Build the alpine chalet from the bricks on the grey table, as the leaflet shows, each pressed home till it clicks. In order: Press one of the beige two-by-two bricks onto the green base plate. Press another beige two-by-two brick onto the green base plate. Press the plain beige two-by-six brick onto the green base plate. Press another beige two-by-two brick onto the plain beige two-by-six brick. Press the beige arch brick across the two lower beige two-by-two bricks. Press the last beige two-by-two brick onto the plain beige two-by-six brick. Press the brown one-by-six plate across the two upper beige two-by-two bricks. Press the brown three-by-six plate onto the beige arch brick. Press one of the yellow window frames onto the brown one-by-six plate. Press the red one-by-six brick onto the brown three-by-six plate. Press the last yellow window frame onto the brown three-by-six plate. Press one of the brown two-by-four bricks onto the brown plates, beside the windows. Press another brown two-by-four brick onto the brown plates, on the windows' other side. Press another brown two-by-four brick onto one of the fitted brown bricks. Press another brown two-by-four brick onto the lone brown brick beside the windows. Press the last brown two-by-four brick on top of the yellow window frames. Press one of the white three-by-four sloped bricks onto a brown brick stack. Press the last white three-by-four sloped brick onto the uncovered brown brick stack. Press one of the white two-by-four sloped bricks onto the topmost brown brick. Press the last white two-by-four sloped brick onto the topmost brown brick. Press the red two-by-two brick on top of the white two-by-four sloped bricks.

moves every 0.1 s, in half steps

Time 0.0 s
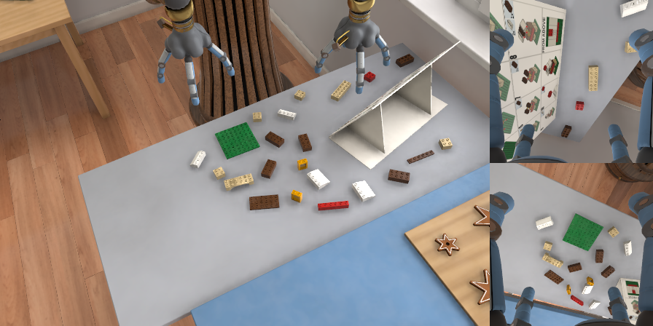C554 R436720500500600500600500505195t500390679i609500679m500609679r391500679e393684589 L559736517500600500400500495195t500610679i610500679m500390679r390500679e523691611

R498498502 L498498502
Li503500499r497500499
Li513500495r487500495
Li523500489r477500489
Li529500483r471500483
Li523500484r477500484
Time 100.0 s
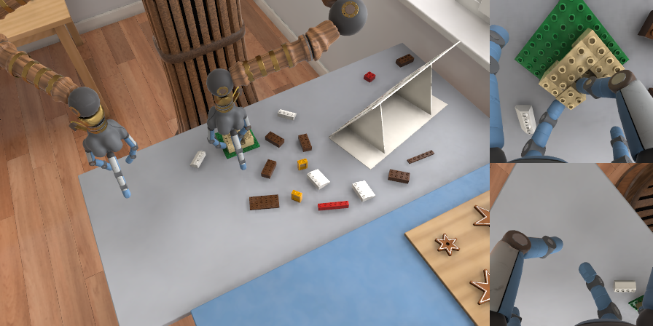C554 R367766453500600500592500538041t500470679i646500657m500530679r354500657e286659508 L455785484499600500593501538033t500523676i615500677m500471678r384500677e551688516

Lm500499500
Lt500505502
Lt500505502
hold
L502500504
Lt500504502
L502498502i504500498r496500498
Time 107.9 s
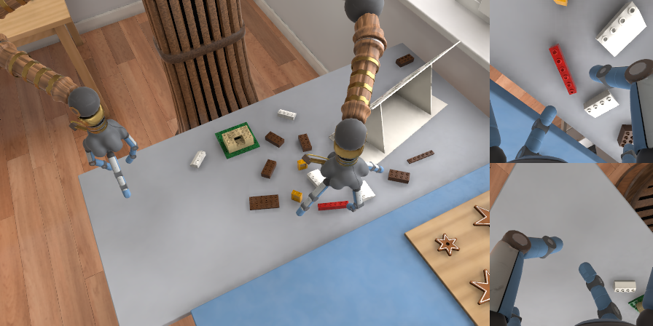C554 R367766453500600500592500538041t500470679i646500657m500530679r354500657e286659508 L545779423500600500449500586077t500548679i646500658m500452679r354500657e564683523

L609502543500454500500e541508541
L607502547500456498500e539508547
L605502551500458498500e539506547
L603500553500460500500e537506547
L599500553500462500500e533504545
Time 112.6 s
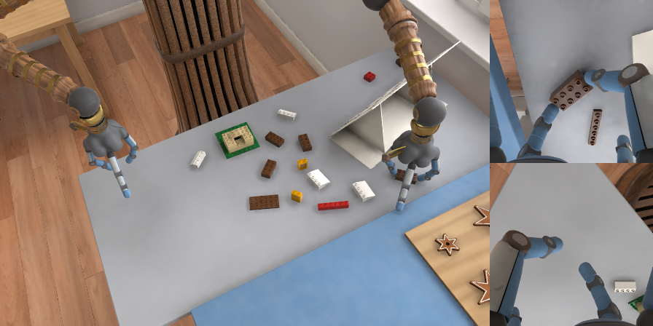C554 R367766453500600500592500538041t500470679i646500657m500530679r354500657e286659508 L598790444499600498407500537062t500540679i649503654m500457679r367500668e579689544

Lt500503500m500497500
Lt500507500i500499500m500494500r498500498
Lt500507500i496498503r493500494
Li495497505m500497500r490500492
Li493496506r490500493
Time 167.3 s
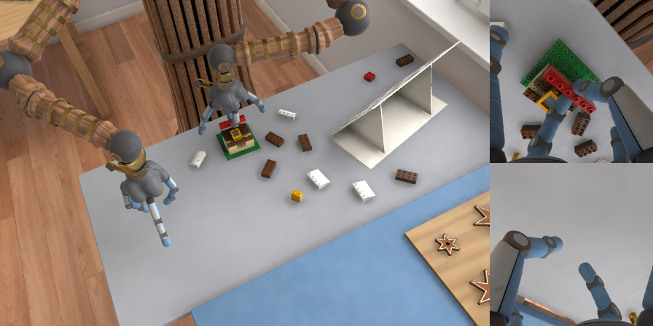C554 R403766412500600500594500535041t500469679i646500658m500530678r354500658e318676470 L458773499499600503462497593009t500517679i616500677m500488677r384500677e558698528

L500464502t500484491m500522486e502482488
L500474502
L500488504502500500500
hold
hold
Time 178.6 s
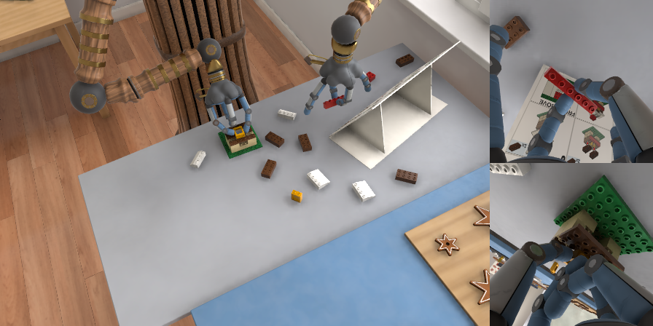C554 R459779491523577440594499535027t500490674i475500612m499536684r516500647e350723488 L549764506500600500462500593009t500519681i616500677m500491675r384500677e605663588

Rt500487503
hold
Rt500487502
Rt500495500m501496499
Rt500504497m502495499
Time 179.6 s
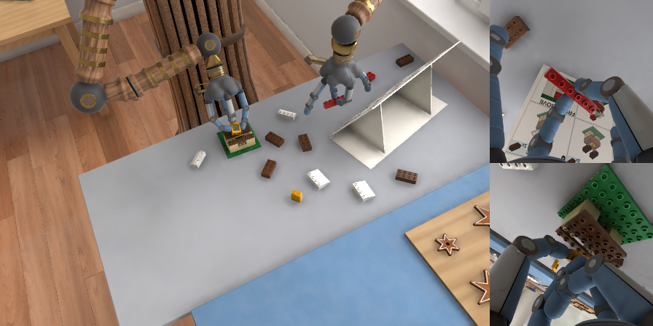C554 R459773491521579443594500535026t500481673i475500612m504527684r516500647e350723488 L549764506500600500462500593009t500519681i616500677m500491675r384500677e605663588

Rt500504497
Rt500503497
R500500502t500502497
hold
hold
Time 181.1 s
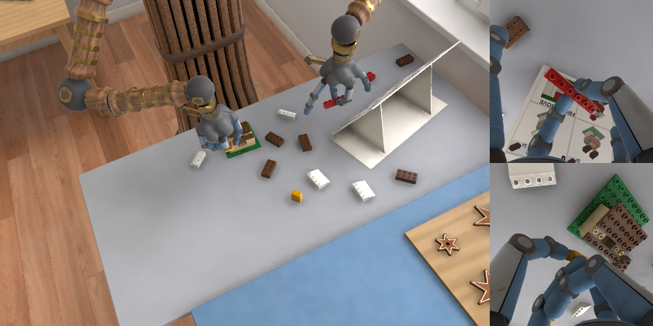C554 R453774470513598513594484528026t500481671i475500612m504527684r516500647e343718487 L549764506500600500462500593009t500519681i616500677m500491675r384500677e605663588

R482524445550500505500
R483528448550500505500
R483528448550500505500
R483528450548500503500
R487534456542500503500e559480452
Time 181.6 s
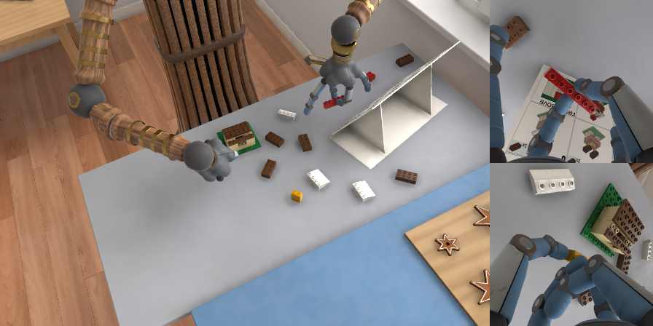C554 R449782457509582556595477519026t500481671i475500612m503526684r516500647e354716477 L549764506500600500462500593009t500519681i616500677m500491675r384500677e605663588

R489540464538500505500e562468442
R491538476526500505500e551472453
R494534488512502502500e535490479
R496522498
R496508502498500500500
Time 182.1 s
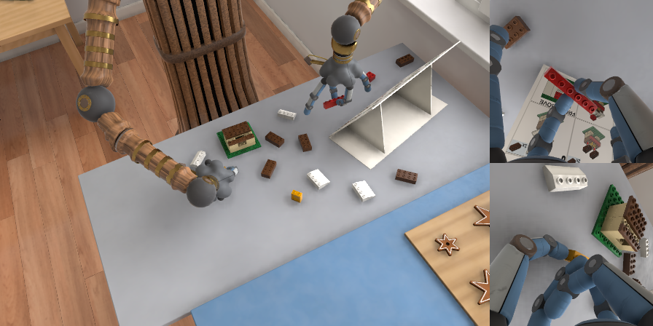C554 R447790453507571570596476515026t500481671i475500612m503526684r516500647e365711468 L549764506500600500462500593009t500519681i616500677m500491675r384500677e605663589

hold
hold
Rt500497498m500507501
Rt500489500m500507500
Rt500488502m497508500
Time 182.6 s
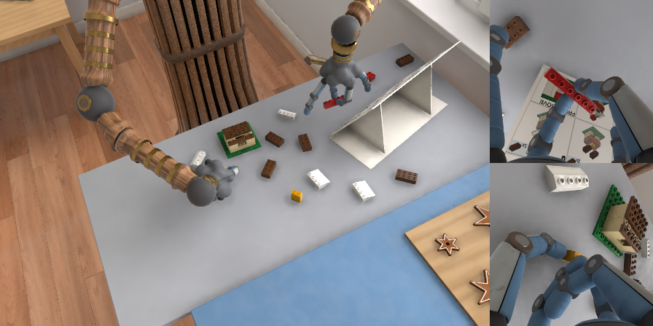C554 R447790453507572569596476515038t500474670i475500612m503531684r516500647e364711468 L549764506500600500462500593009t500519681i616500677m500491675r384500677e605663589

Rt500488501m497507500 Lm501520486
Rt500488500m497507499
Rt500488500m499507499
Rt500494499m500507499
Rt500500498m500507499
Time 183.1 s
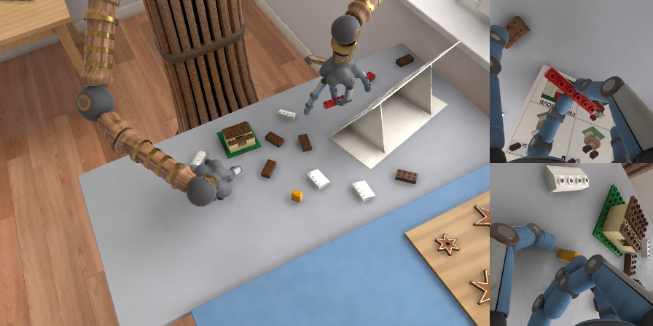C554 R447790453507572569596476515063t500458671i475500612m500541683r516500647e364711468 L549764506500600500462500593009t500519681i616500677m500491675r384500677e605663589

Rt500503497m500507498
Rt500503497m500507498
Rt500503497m500507498
Rm500503498
hold
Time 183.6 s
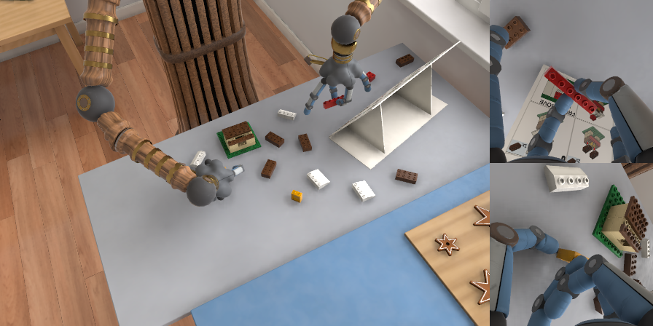C554 R447790453507572569596476515066t500463666i475500612m500549680r516500647e364711468 L549764506500600500462500593009t500519681i616500677m500491675r384500677e605663589

Rm500500499
R500498502t500497504
Rt500490510
hold
Rt500491507
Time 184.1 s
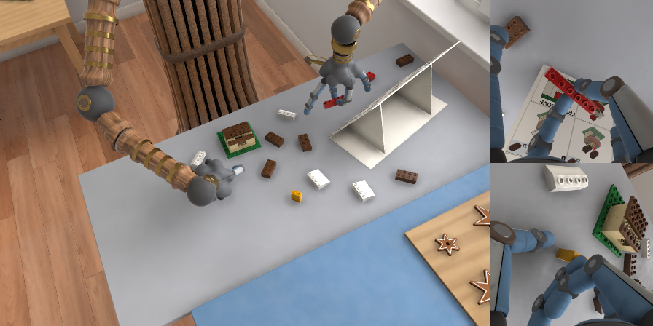C554 R447790453507572569596476515076t500454676i475500612m500549679r516500647e364711468 L549764506500600500462500593009t500519681i616500677m500491675r384500677e605663589

hold
Rt500496503
R498494500t500495503
R498484496t500494503
R496472492t500495501
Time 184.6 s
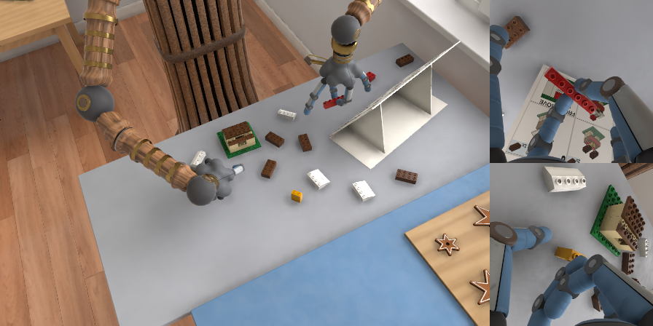C554 R448787452507572569596476515082t500448680i475500612m500549679r516500647e364711468 L549764506500600500462500593009t500519681i616500677m500491675r384500677e605663589

R496458490496500500500t500500499
R498456494486498500500t500502499
R500464502472496499500t500503499
R500474512460494501500e454488507
R502478516452494501500e452486507
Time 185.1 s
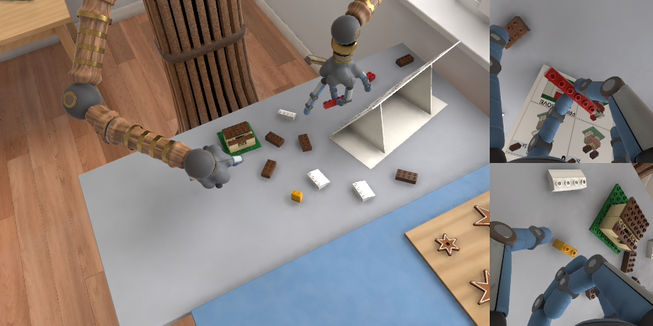C554 R447779452504587550595482524080t500450679i475500612m500549679r516500647e356708468 L549764506500600500462500593009t500519681i616500677m500491675r384500677e605663589

R501478518448494501500
R501480520448492503500 Lm500520487
R503480518452492503500
R504484516458494503500
R502488514468496501500
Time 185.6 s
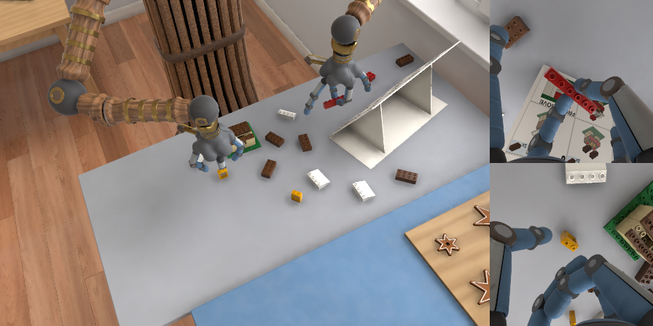C554 R448775455501600507594497535080t500450679i475500612m500549679r516500647e346705470 L549764506500600500462500593009t500519681i616500677m500490675r384500677e605663589

R500492510480496501500
R498494504488498502500
hold
R498500502
hold
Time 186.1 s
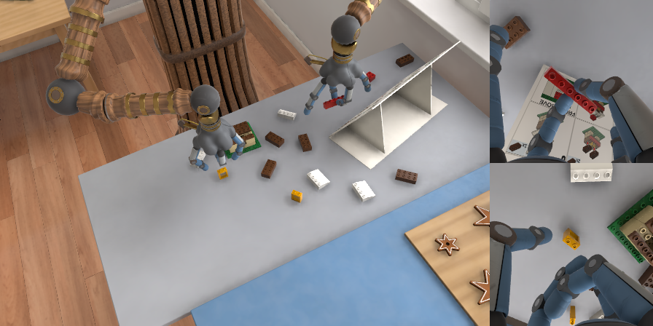C554 R448774455500600500593500536080t500450679i475500612m500549679r516500647e345704470 L549764506500600500462500593009t500519681i616500677m500490675r384500677e605663589

hold
hold
Rt500498500i513500532m500502500r480500520
Rt500493500i577500572m500508500r409500541
Rt500487500i657500551m500513500r342500507
Rt500484500i658500512m500517500
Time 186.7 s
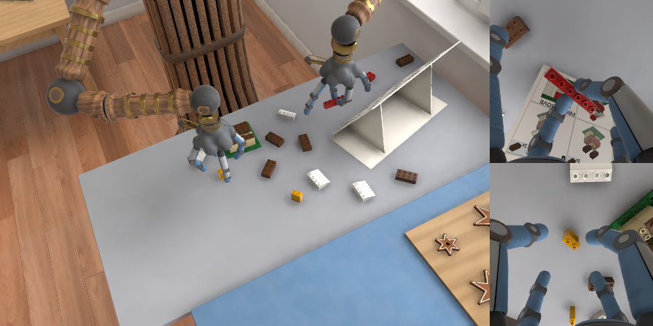C554 R448774455500600500593500536099t500440679i579500687m500559679r401500684e345704470 L549764506500600500462500593009t500519681i616500677m500490675r384500677e605663589

Rt500483500m500518500
Rt500483500i534500480m500519500r477500484
Rt500483500i510500492m500518500r493500494
Rt500484499m500518499r497500497
Rt500485499m500518499
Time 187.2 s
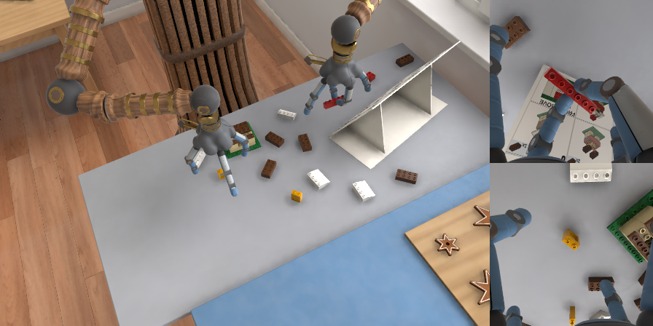C554 R448774455500600500593500536154t500413679i643500660m500587679r355500658e345704470 L549764506500600500462500593009t500519681i616500677m500490675r384500677e605663589

Rt500482500m500517500
Rt500482500m500517500
Rt500489501i502500498m500514500
Rt500499501m500503500
R498506502500496500500t500521500m500488500
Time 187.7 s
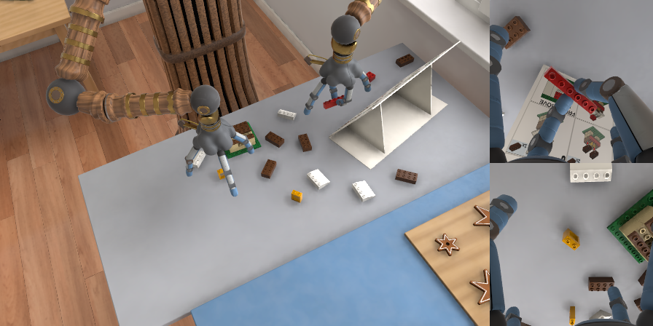C554 R448774455500600500593500536190t500396680i644500660m500606679r354500657e345704470 L549764506500600500462500593009t500519681i616500677m500490675r384500677e605663589

R498518502500490500500t500517499m500488500
R498526500500490500500t500510499m500489500
R498524500500494500500m500490499
R498514502t500501500m500489500
Rt500503500m500489500
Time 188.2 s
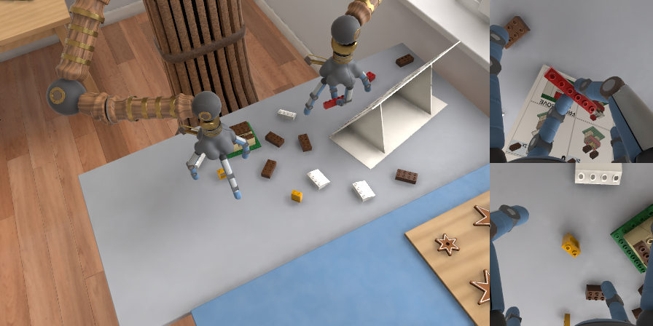C554 R448779455500600500591500542155t500412679i643500660m500586679r354500657e345705470 L549764506500600500462500593009t500519681i616500677m500490675r384500677e605663589

R498500502t500507499m500488500
Rt500508500m500488500
Rt500508500m500488500
Rt500507500m500488500
Rt500507500m500488500
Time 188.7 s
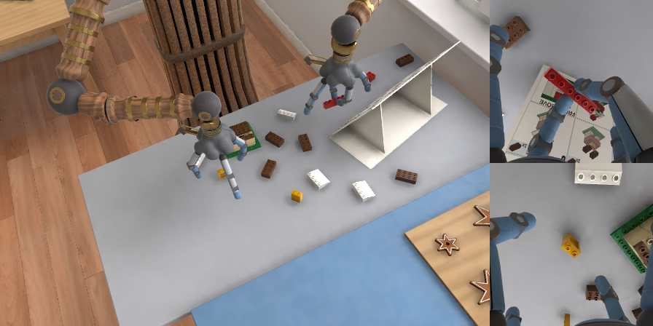C554 R448779455500600500591500542125t500423679i643500660m500568679r354500657e345705470 L549764506500600500462500593009t500519681i616500677m500490675r384500677e605663589

R500502500t500507500m500488500
R500510500t500508500m500488500
R498518502t500511500m500488500
R498528502t500512500m500488500
R498530500t500512500m500488500
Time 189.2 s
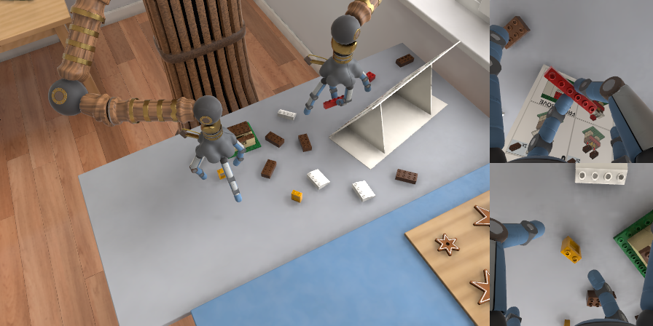C554 R448785455500600500591500542092t500439679i643500660m500550679r354500657e346706471 L549764506500600500462500593009t500519681i616500677m500490675r384500677e605663589

R498522502t500512500m500488500
R498510502t500512500m500490500
R498504502t500512500m500495500
Rt500512500m500496500
Rt500503499i502500498m500494498r501500501
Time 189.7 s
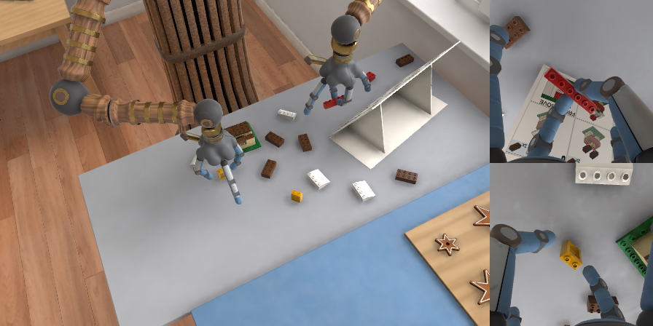C554 R448787455500600500591500542061t500458679i643500660m500539679r354500657e346707472 L549764506500600500462500593009t500519681i616500677m500490675r384500677e605663589

R500498500t500510496i499500500m500481493r505500504
Rt500504500i503500497m500496500r499500500
Rt500502501m500500502
Rt500500502i506500495m500502503
Rt500503500m500498501
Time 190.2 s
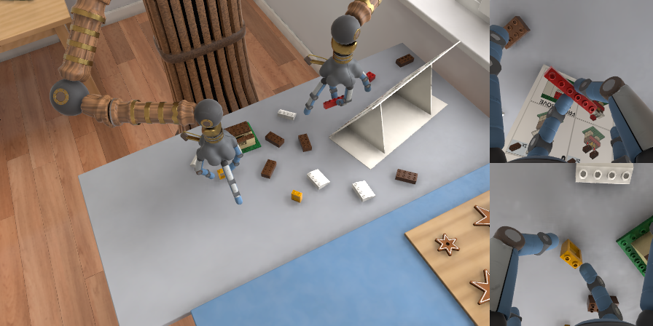C554 R448787455500600500591500542050t500462679i643500660m500531678r353500657e346707472 L549764506500600500462500593009t500519681i616500677m500490675r384500677e605663589

Rt500504500m500496500
Rt500504500m500496500
Rt500504500m500496500
Rt500504500m500496500
Rt500504500m500496500
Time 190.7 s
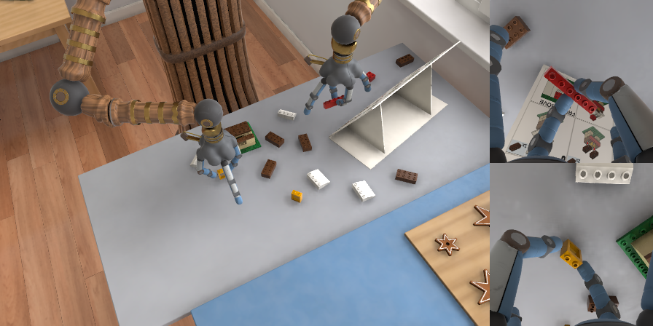C554 R448787455500600500591500542037t500469679i646500658m500526679r353500657e346707472 L549764506500600500462500593009t500519681i616500677m500490675r384500677e605663589

Rt500504500m500495500
Rt500504500m500495500
Rt500504500m500495500
Rt500504500m500495500
Rt500502499m500496498r502500501
Rt500506496i497500503m500490494r506500505
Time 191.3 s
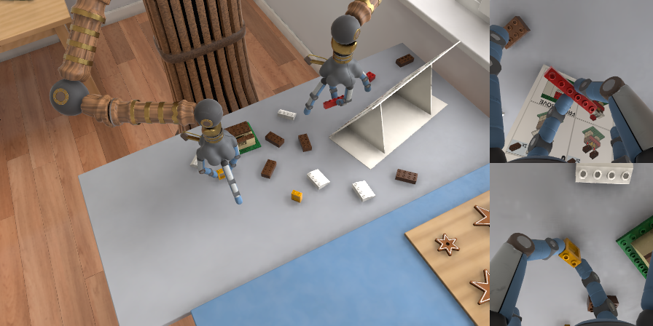C554 R448787455500600500591500542028t500473679i646500658m500521680r354500658e346707472 L549764506500600500462500593009t500519681i616500677m500490675r384500677e605663589

R498500502t500509495i492500506m500485491r508500506
R498494502i490500508m500486492r508500506
R500484504t500510496i492500506r508500506
R504472510i492500506r508500506
R511458526t500510495i492500505m500487493r508500505
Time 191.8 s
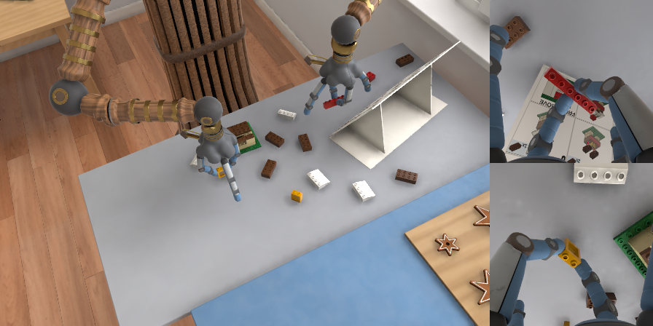C554 R449784456500600500591500541026t500474679i634500667m500519678r366500666e346707472 L549764506500600500462500593009t500519681i616500677m500490675r384500677e605663589

R523450547500502500500i492500505r508500505
R536448567500504500500i492500505r508500505
R544454579i492500505r508500505
R542462579500502500500i492500504r508500504
R536474571500504500500i495500502r509500504
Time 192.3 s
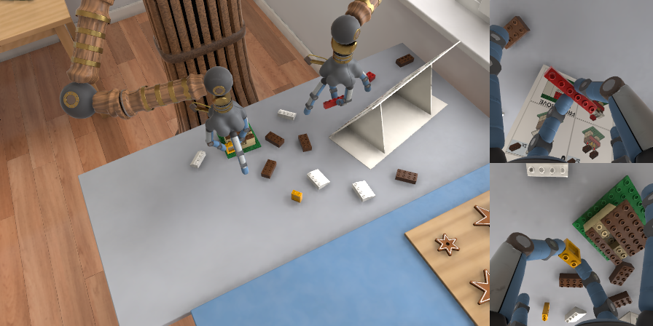C554 R458771473500600499592500539026t500474678i622500675m500520678r378500674e354710470 L549764506500600500462500593009t500519681i616500677m500490675r384500677e605663589

R530490559
R523502545i496500501
R513508526
R504508514
hold
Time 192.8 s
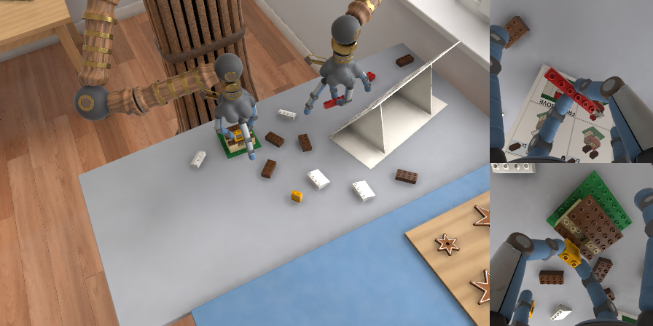C554 R464771483500600499592500538026t500474678i615500677m500520678r384500676e361714472 L549764506500600500462500593009t500519681i616500677m500490675r384500677e605663588

R498500502
hold
hold
R504498508500502500500e510492488
R508498514500504502500e519488481
R506500510e516492486
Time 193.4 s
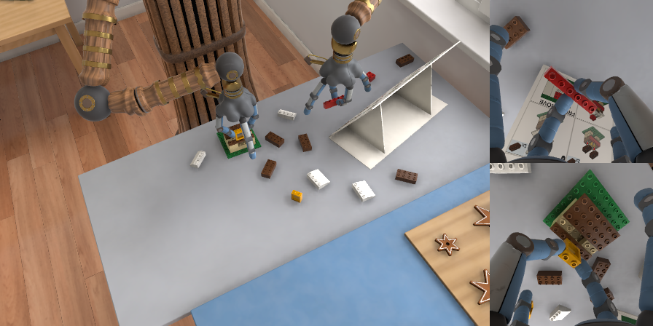C554 R465771485499600500593501537026t500474678i615500677m500520678r384500676e363712470 L549764506500600500462500593009t500519681i616500677m500490675r384500677e605663589

R502500504500502500500e506498496
hold
hold
R498506502
R498512502
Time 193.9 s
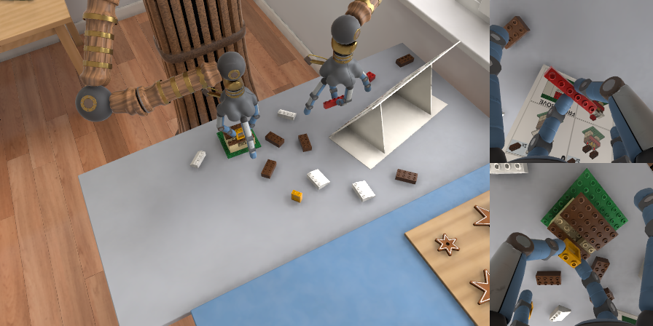C554 R465772485499600500593501536026t500474678i615500677m500520678r384500676e364712469 L549764506500600500462500593009t500519681i616500677m500490675r384500677e605663589

R498512500
R498508500
R498508500
R498512500
R496514500
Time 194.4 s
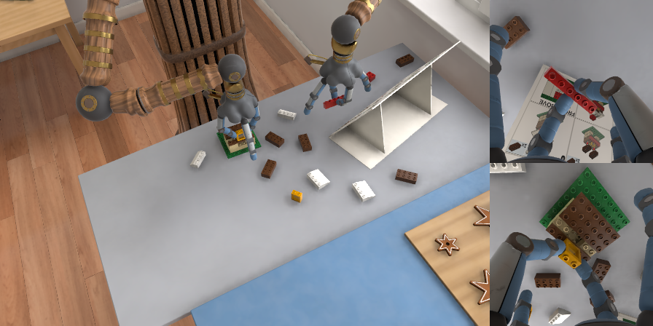C554 R466774485499600499593501536026t500474677i615500677m500520678r384500676e364713470 L549764506500600500462500593009t500519681i616500677m500490675r384500677e605663589

R496516502
hold
R498506500
R498498500
R496496502
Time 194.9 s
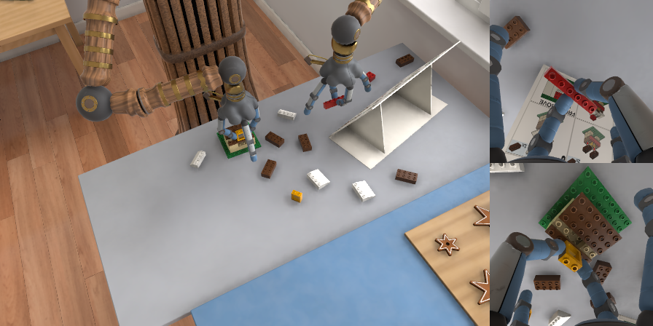C554 R466776485499600500593501536026t500474678i615500677m500520678r384500676e363713470 L549764506500600500462500593009t500519681i616500677m500490675r384500677e605663589

R496494502
R498494502
hold
R498498500
R498498500
hold
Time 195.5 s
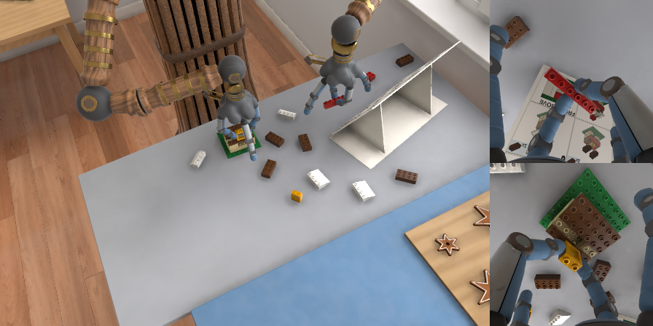C554 R465775485499600500593501536026t500474678i615500677m500520678r384500676e363713470 L549764506500600500462500593009t500519681i616500677m500490675r384500677e605663589

hold
R498496502
R498492502
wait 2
R498498500
hold
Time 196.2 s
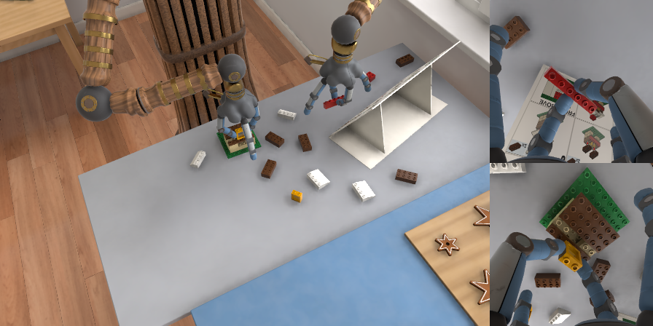C554 R466774485499600500593501536026t500474678i615500677m500520678r384500676e363713470 L549764506500600500462500593009t500519681i616500677m500490675r384500677e605663589

hold
hold
R496506500504502500500
R496510498506502500500
R496510498
R496508500
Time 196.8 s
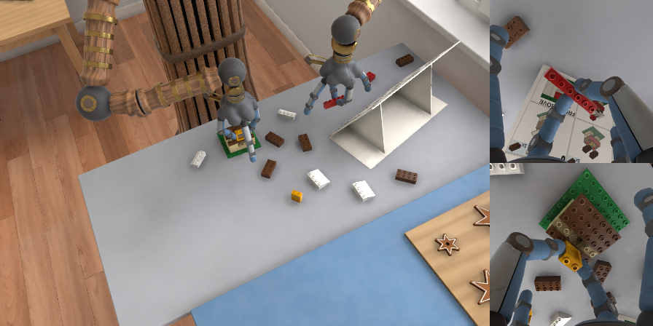C554 R465775485499600502594500535026t500474678i615500677m500520678r384500676e363713470 L549764506500600500462500593009t500519681i616500677m500490675r384500677e605663589

R498508502
R498508502
R498510502
R498510500
hold
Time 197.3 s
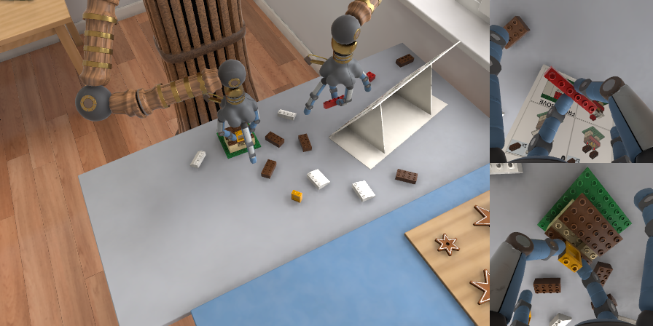C554 R465777485499600502594500535026t500474678i615500677m500520678r384500676e363713471 L549764506500600500462500593009t500519681i616500677m500490675r384500677e605663589

hold
R498504502m499488494
R498502502
R498500502
R498498502
R498498502
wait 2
Rt500505498m500493497
Rt500500499m500499500 L498496502
Rt500499500m500501500
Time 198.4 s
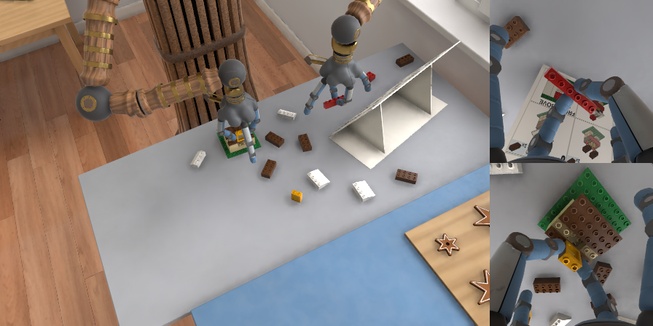C554 R465776485499600502594500535028t500473678i615500677m500520678r384500676e363713471 L549764506500600500462500593009t500519681i616500677m500490675r384500677e605663589

R498498500t500499500m500502500 L498496500
Rt500498500m500502500 L498494500
R496496500t500497500i502500499m500503500r498500499
Rt500497500m500504500 L498496502
R498494502t500499500i508500496m500506500r492500496 L496496502
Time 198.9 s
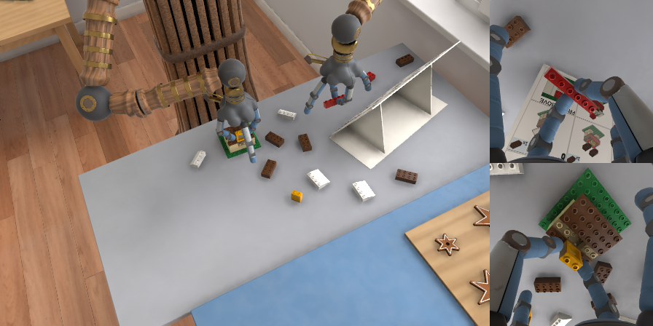C554 R465776485499600502594500535035t500469678i616500676m500524678r383500676e363713471 L549763506500600500462500593009t500519681i616500677m500490675r384500677e606663589

R498490502t500501500i516500492m500506500r484500492
R498480500i519500489r481500489 L498498502
R498464494502502500500t500500501i515500491r482500488e505482482
R498454484500506500500i513500491r487500490e503458460
R497464458500514500500i510500492r491500493e499458462
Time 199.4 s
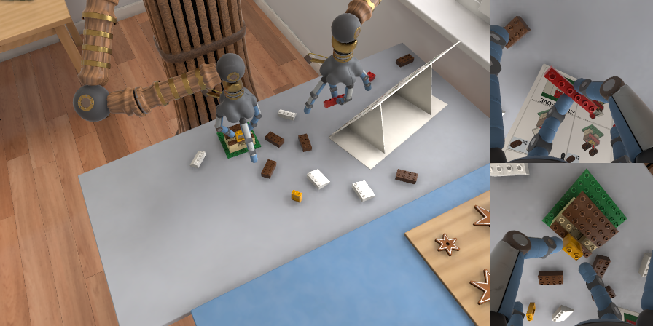C554 R465769483499600502594500533041t500470679i639500663m500530678r360500662e363709466 L549763506500600500462500593009t500519681i616500677m500490675r384500677e606662589

R496480432500520500500r495500496 L496500500
R495490410500528500500i502500498r497500498 L486504500502500500500
R495494398498532500500 L472506499
R495498392498534500500i503500497 L450506497504500502500
R495498392498534500500i505500496 L428504494506502502500e486522444
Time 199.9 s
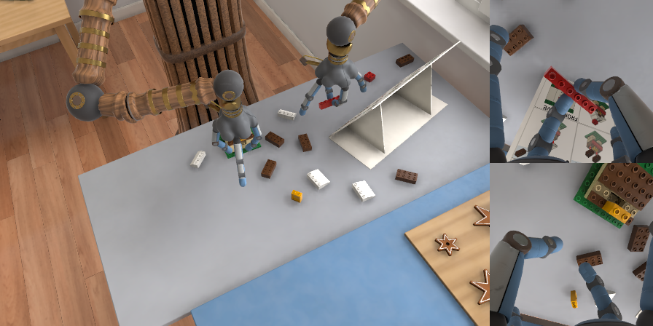C554 R465766458499600503600501507041t500469679i642500661m500530678r354500658e361705463 L543764506499600502462498592009t500519681i616500677m500490675r384500677e604665585

R495496390496534500500 L408504491508502502500e478526423
R495496390496534500500 L394504491510500504500e470532413
R493496390496534498500 L388504491510500504500e465538411
R493496392496534498500 L388502491508502504500e457538411
R495496400496532500500 L386502491508502504500e450540413
